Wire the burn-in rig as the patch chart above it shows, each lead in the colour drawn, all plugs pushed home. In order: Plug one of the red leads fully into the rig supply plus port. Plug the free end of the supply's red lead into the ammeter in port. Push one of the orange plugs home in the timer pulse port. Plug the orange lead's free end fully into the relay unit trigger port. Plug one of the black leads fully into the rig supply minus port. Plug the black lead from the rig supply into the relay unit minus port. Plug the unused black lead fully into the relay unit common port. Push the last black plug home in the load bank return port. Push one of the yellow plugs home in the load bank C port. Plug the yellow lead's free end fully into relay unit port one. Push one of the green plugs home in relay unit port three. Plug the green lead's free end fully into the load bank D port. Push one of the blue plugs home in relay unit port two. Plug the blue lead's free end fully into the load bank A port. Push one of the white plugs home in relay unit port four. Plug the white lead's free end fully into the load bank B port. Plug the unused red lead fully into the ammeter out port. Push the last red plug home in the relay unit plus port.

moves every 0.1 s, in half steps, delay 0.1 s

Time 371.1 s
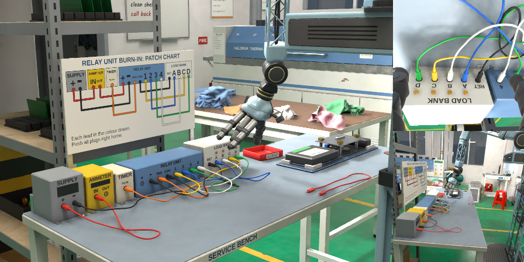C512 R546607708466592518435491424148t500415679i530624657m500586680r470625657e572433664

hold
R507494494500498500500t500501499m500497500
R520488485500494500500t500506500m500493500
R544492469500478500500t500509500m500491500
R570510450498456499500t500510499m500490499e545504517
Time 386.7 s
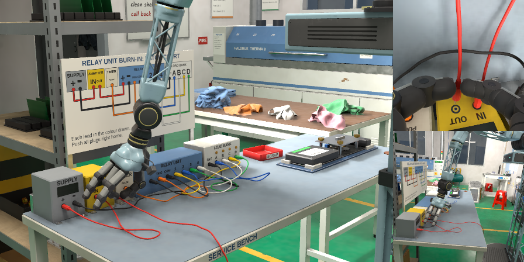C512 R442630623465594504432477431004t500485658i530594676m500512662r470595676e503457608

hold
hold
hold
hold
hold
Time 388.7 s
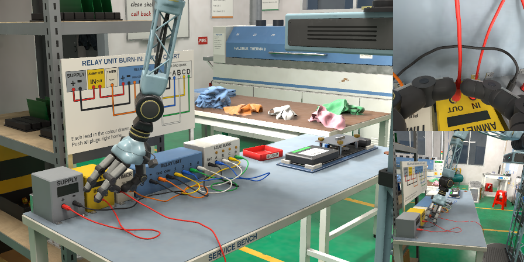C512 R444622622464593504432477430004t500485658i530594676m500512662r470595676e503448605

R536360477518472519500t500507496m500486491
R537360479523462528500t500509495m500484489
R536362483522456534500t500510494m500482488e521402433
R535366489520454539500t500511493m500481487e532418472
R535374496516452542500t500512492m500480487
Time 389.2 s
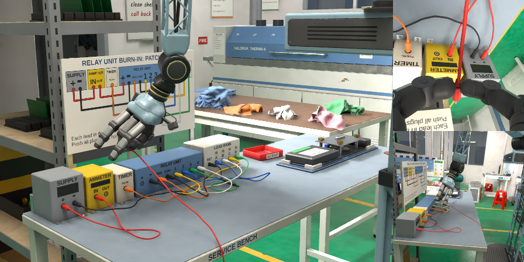C512 R452587615446584506457478412004t500484658i530594676m500512661r470595676e506418585

R537380496514452543500
R540384498509452545500
R549384504503450547500
R556384512499450548500
R568382519492450547500
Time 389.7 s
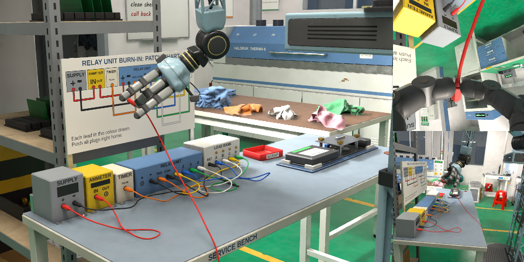C512 R462555614420559486503481402004t500484658i530595676m500512661r470595676e517403593

R577380523488452547500
R591382531486458542500e564492589
R600388540486466537500e563490576
R605394544489478526500e567472556
R610400548e574454535
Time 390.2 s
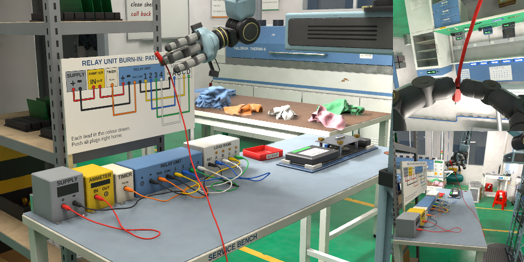C512 R482525619416527454543483411004t500484658i530595676m500512661r470595676e533398613

R613402552e579440515
R615404553e580440507
R612406554e580442502
R612406554e581446500
R613406552e580450496
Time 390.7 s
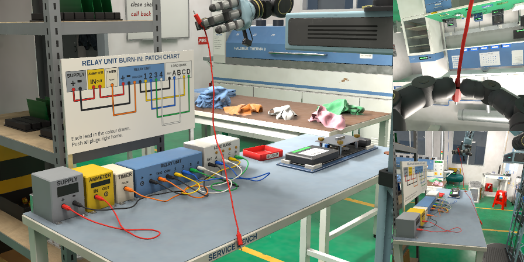C512 R510500632416522450547483414004t500484658i530595676m500512661r470595676e553383616

R613406552e577454494
R602416547e566464494
R584430541
R557452529
R532472516e533490504
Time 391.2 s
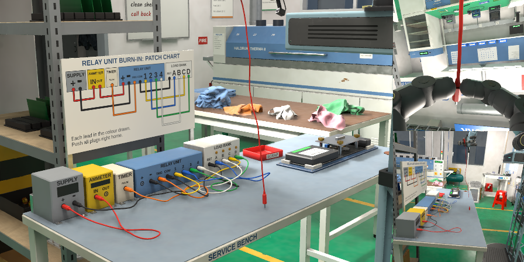C512 R536479643416521450547483414004t500484658i530595676m500512661r470595676e571371614

R514488508e522496505
R505496504499498502500t500510493i500499501m500484490r500499501e511500505
Rt500507495m500490494r500498501e503502503
Rt500506496r500499501
Rm500490495
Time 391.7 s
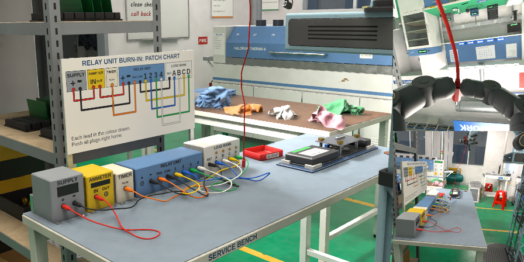C512 R540475645417520449549483414004t500484658i530594676m500512661r470594677e576370614

hold
hold
hold
hold
hold
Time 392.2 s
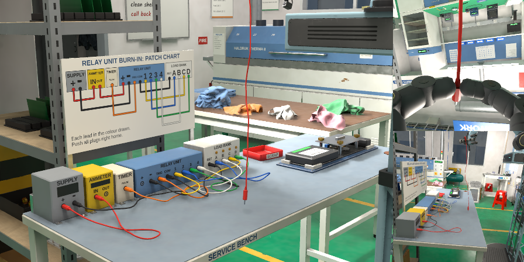C512 R540475645417520449549483414004t500484658i530594677m500512661r470594677e576370614

hold
hold
hold
hold
hold
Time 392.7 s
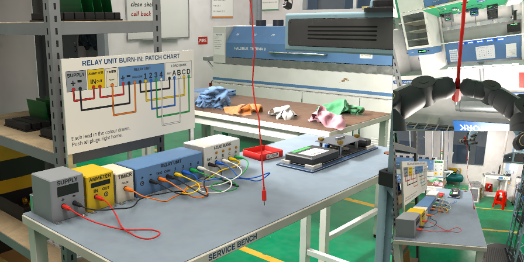C512 R540475645417520449549483414004t500484658i530594677m500512661r470594677e576370614

hold
hold
R498526499e510508522
R495558498e507524543
R478602495500504500500e481552564
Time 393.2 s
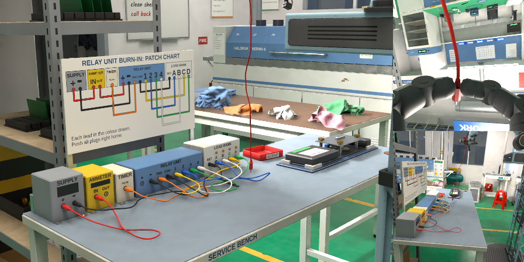C512 R540476645417520448549483414004t500484658i530594677m500512661r470594677e576370615

R456630491501510498500t500508495i500501499m500489493r500501499e450572568
R429640482501518492500t500509494m500487492e435572554
R418636477504524486500t500510494m500485491e431560529
R414630473508530477500t500511493m500483490e426542498
R410628471509534469500t500512492m500481488e419530475
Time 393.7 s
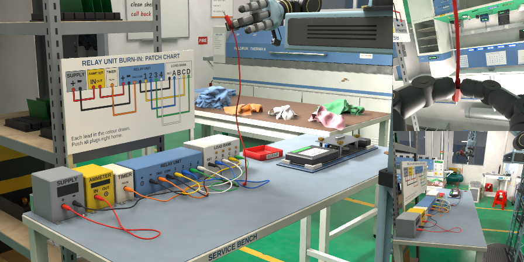C512 R527507643413523457540482410004t500484658i530594676m500512661r470595676e565386630

R404624471510536463500e414520453
R400624469507536459500t500513492e407518437
R401622472504538456500e403516422
R401620472501540452500e400516410
R402620470498542451500e399522403
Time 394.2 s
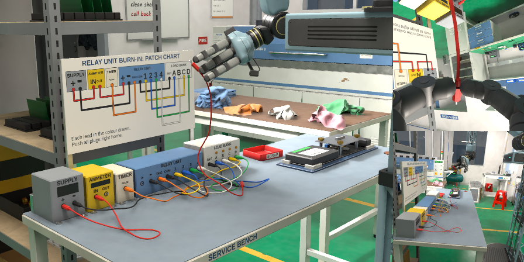C512 R503540637415550484507480402004t500485658i530595676m500512661r470595676e543394621

R402620470493542451500e403530403
R401620472490540452500
R401620472487538455500
R399620471485536459500
R399620471483536464500
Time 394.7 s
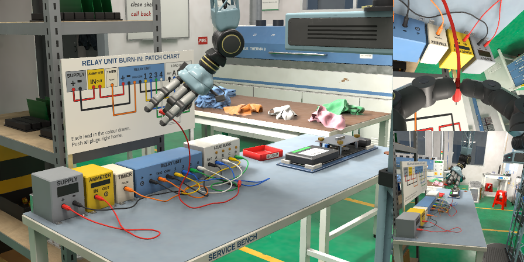C512 R479572630439579502467478408004t500485658i530595676m500512661r470595676e521405602

R398620473483532469500
R401620476485530474500
R406624480488526482500
R412626481493522490500
R429618488497514497500
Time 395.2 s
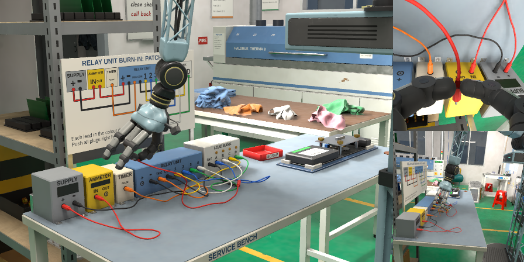C512 R455604624462592503439478424004t500485658i530595676m500512661r470595676e509429605

R448602495
R468578503
R483556508
R490532507
R496518505
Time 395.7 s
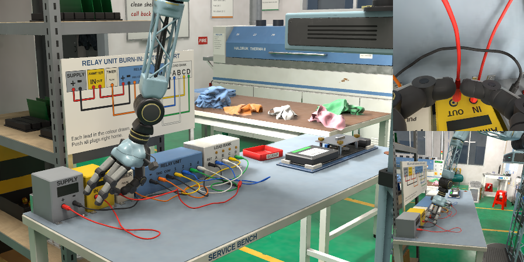C512 R443628623464593504434478428004t500485658i530595676m500512661r470595676e503454606

Rt500510493i500499501m500486491r500499501
Rt500506495m500491495r500498501
hold
Rr500499500
R500500500r500501500
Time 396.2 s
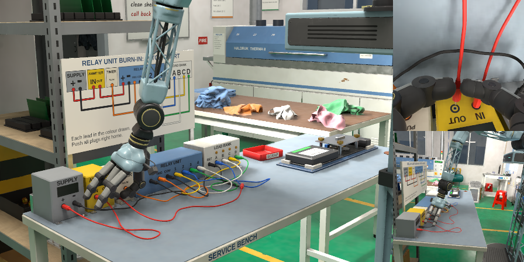C512 R442630623464593504434478428004t500485658i530594677m500512661r470594677e502457606

hold
hold
R497502503
R490506507
R489504510
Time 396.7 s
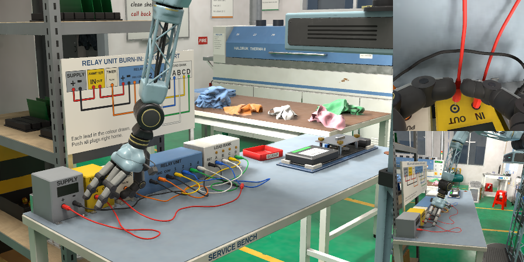C512 R442630623464593504434478428004t500485658i530594677m500512661r470595677e502457606

R491500511
R493496510t500506497i500501500m500489494r500500499
R492498508
R493500506
R493502506
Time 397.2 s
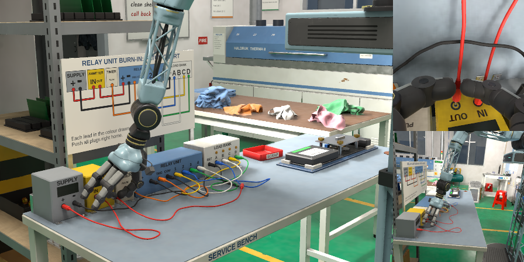C512 R439631626464593504434478428004t500484658i530595677m500512661r470594676e504459609

R493502506
R495502507
R496500505499500502500
Ri500500499m500489493
R497496503t500508496m500487492
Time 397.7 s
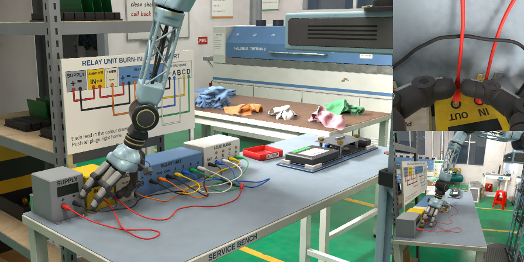C512 R438631627464593504434478428004t500484658i530595677m500512661r470595676e505460611

R496496505t500509495m500485491
R496496505t500510494m500483490
R496496505t500512493m500481488
R493496506t500513492m500480487
R493496506
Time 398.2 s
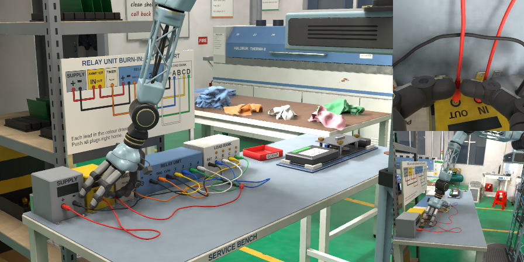C512 R438631627463593504434477428004t500484658i530595676m500512661r470595676e505460612

R493496506
R495496507
hold
hold
hold
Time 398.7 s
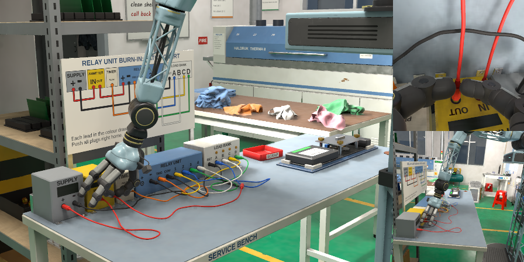C512 R437630628463593504434477428004t500484658i530595676m500512661r470595676e506460613

R497498501t500507496m500489494
R498498499t500501500m500499500
R500498500500496500500t500499500m500501500
R500498500502490501500
R502500501502486501500t500498500m500502500
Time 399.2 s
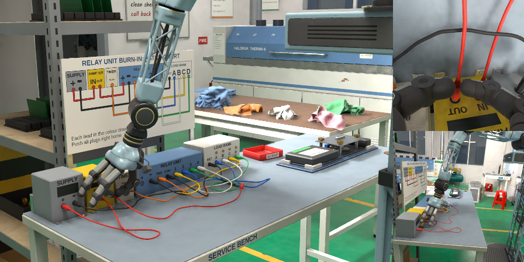C512 R437630628463593504436477427005t500484659i530595676m500512661r470595676e506459613

R501500498500486500500t500498500i500504498m500503500r500504498
Rt500495499i500516491m500506499r500517491
R499500502500496500500i500520489r500520489
R500500500i500516490r500516490
Rt500499500i500512492r500513491
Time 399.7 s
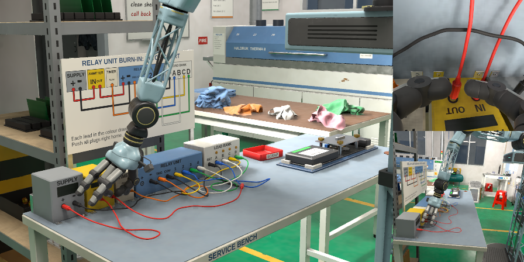C512 R437630628463593501442478422015t500479658i530612667m500518660r470611667e508460618

Ri500510492r500510492
Ri500508494r500508494
R499504497500496500500i500505496
R497508497500494500500r500502498
R499514497499494502500
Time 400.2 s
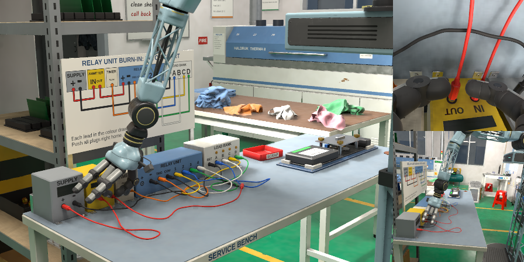C512 R437630628463593501443478421016t500479658i530625657m500518660r470624657e509461618

R498510499499496502500
hold
hold
hold
Rt500504500m500496500
R500500500t500505500m500495500
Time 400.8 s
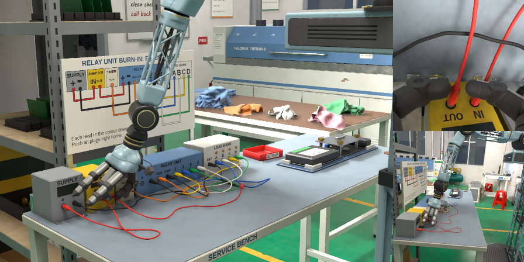C512 R437632627462593500445477420016t500479658i530625657m500518660r470624657e510463620

Rt500505500m500495500
Rt500504500m500495500
Rt500498500m500495500
Rt500502498m500495497r500499501
Rt500508495i500496503m500486491r500495504
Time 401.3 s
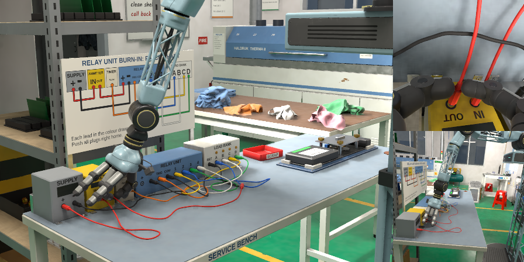C512 R437632627462593500445477420007t500483658i530625657m500513661r470624657e510463620

Rt500515491i500493506m500479485r500493506
Rt500517490i500493506m500476483r500492506
Ri500492506m500476484r500492506
Ri500492506r500492506
Ri500492506r500492505
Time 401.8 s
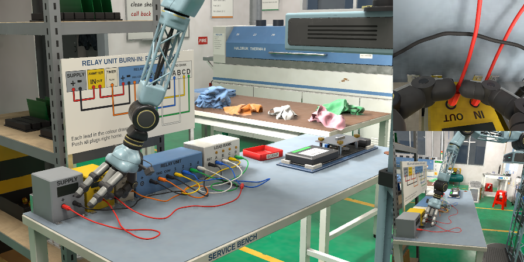C512 R437632627462593500445477420003t500485657i530617664m500511659r470615664e510463620

R499500502i500492505r500492505
R498498505t500516491i500493505r500492505
R496498509r500492505
R493498512i500496502r500492504
R492498514i500501499m500475484r500492504
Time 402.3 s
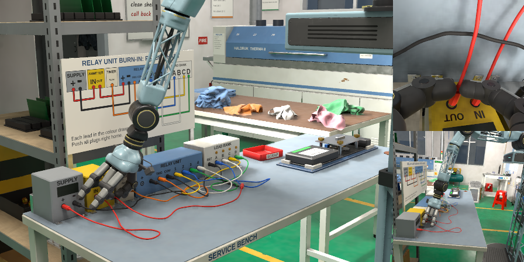C512 R437632628462593500445477420002t500485657i530606671m500511659r470603672e510463621

R489496515
R489496515i500498501r500496502
hold
hold
hold
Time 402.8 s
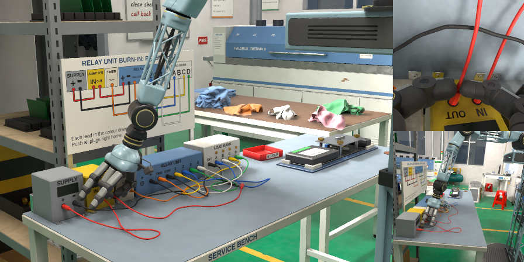C512 R436632629462593499445477419002t500485657i530604672m500511659r470595676e511464623

Ri500497501
R496498509t500513492i500501499m500478486r500503498
R498498505t500504497i500511493m500491494r500515492
R500498504t500494500i500520487m500506500r500522487
Rt500491501i500519486m500510501r500522486
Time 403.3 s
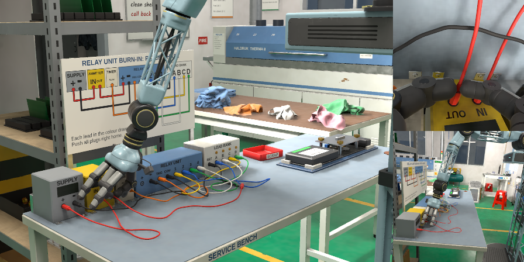C512 R436632629462593500445477419004t500485657i530608670m500512659r470604672e511464623

R501498503t500490501i500512490m500511501r500517488
R503498497t500494501i500506495m500508501
R510492493m500502500
R516480494500502500500i500501499
R528454495500508500500
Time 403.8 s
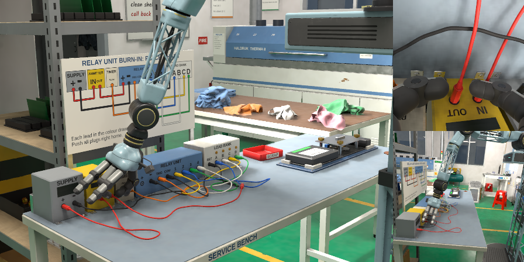C512 R437631629462593500445477420023t500476658i530625657m500523660r470624657e511463622

R544434495500514500500m500499500
R577438510501526498500t500501500i500503497
R603458528502538496500
R621476542502548496500
R624486546503554497500
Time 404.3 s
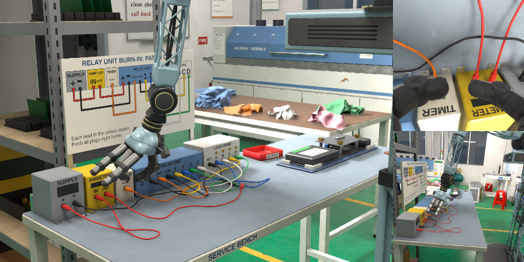C512 R454618632463593508429478433022t500476658i530622660m500522660r470624657e506445609

R627492545504560495500i500504496
R627496545503562493500
R627498545504564491500
R629498546503566493500i500503497
R627496543501566492500
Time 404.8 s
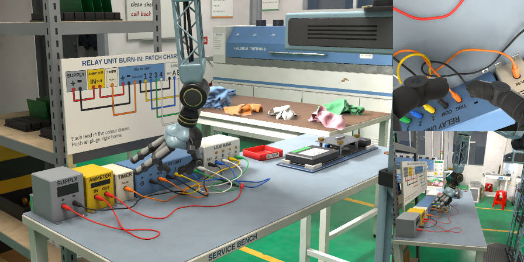C512 R486616643476594526404481478022t500476658i530622660m500522660r470624657e502440598

R628496543501566492500i500503497
R627496545501562492500
R627498543499560493500
R627496545499554493500i500503497
R627496545500548496500
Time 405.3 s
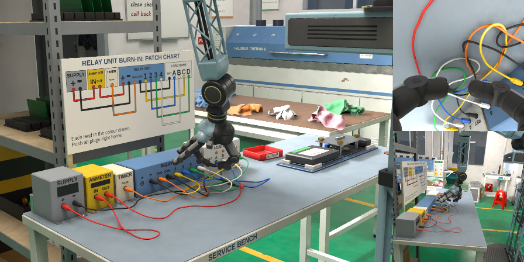C512 R518615655497594533406486531022t500476658i530621661m500522660r470624657e504439602

R621496542499538497500
R608496537499530497500i500503497
R579498528
R547498516500506500500i500503497
R520498504i500503497
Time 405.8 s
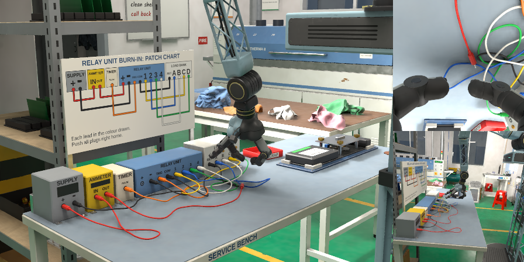C512 R544614664507594532417488554022t500476658i530619662m500522660r470624657e513439619

Ri500506494
R500500500
hold
hold
R497496507501496498500
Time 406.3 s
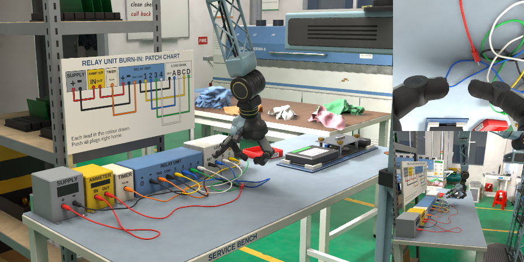C512 R546614664507594532417487555022t500476658i530619662m500522660r470624657e515438621

R492494514501488498500
R482518527500470500500
R477546538500454500500
R474562543499450502500
R475558537499454502500
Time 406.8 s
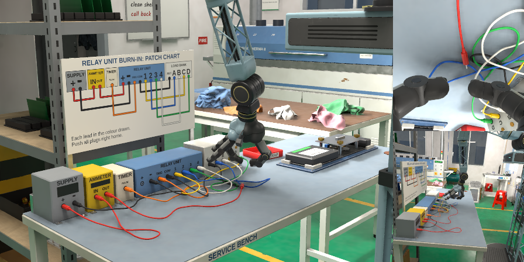C512 R542619670500594533407488534022t500476658i530619662m500522660r470624657e516442624

R482544525499470502500
R491528516502486501500
R495512507502496501500
hold
hold
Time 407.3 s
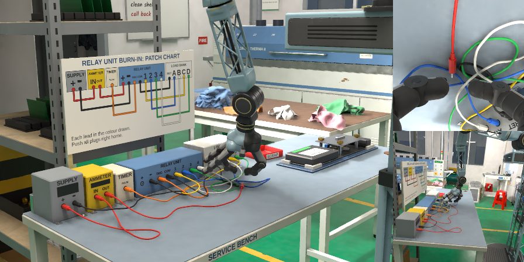C512 R538627675494594533402488516022t500476658i530619662m500522660r470624657e517452629

hold
R502514501t500503500m500496500
R503530499t500505500m500495500
R503544497m500495500
R501548498t500504500m500496500
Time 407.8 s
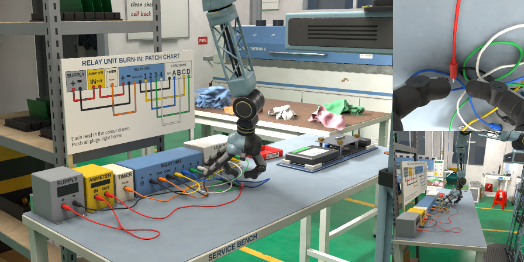C512 R539631675494594533402488516015t500479658i530619662m500518660r470624657e517455629

R502544496t500499500m500499500
R501534498t500502499i500505496m500495498r500498502
R500522500t500500499i500506495m500499500r500500499
R500516500m500498499
Rt500504498i500500499m500494497r500498502
